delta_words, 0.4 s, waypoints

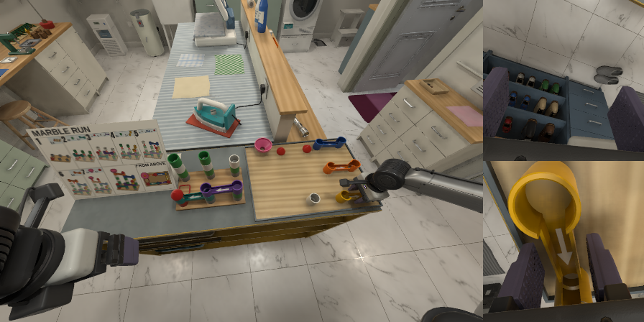R 458 608 230, 0 100 0, -11 0 99, 42. L -238 318 0, 0 100 0, 95 0 31, 94. Base. Head -18 57. Camera 657, 0 84 54, 100 0 0

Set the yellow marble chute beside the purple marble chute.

R down 18 tipaway 0 close 26 L right 0 B500500500
